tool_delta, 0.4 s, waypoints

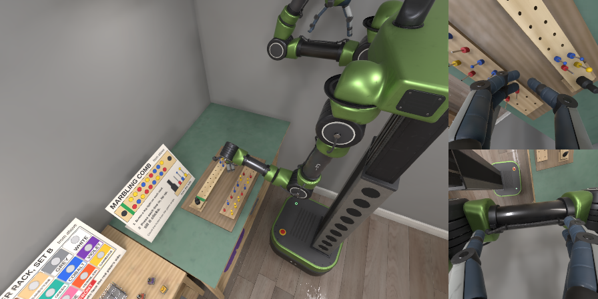R 390 372 915, 0 100 0, -83 0 55, 126, tips 0 -75 146, 12 74 147, -12 74 147. L -62 982 707, 0 100 0, -21 -1 98, 12, tips 0 16 145, 12 -14 147, -12 -14 146. Base. Camera 1898, -7 76 65, 100 9 0

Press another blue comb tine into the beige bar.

R500500500 L476431515501500484501t500500500i500500500m500500500 B500500500
